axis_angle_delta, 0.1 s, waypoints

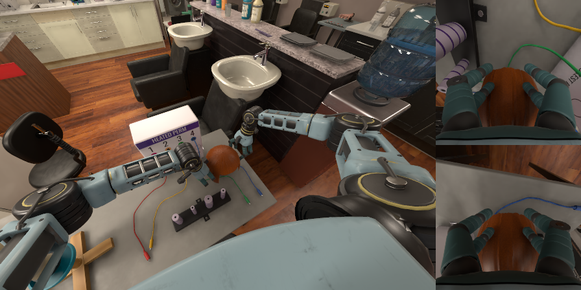R 465 -283 95, -7 23 -97, -96 -28 0, 50, tips 18 -33 131, 19 33 131, -19 34 131, -19 -34 131. L 410 -84 95, 7 -23 -97, 96 28 0, 49, tips 19 33 131, 19 -33 131, -19 -33 131, -19 34 131. Base. Camera 124 -31 710, 55 -23 -80, -38 -92 0

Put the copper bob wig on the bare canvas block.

right position: -0.5 1.3 7.0; rotation: 0.82 0.22 -0.53 0.5; gripper: 5.0; thumb: 0.0 0.0 0.0; index: 0.0 0.0 0.0; middle: 0.0 -0.4 0.0; ring: 0.0 0.1 0.0
left position: -0.9 0.4 8.0; rotation: -0.75 -0.17 -0.64 0.9; gripper: 4.9; thumb: 0.0 0.0 0.0; index: 0.0 -0.1 0.0; middle: 0.0 0.0 0.0; ring: 0.0 -0.3 0.0
base: 0.0 0.0 0.0
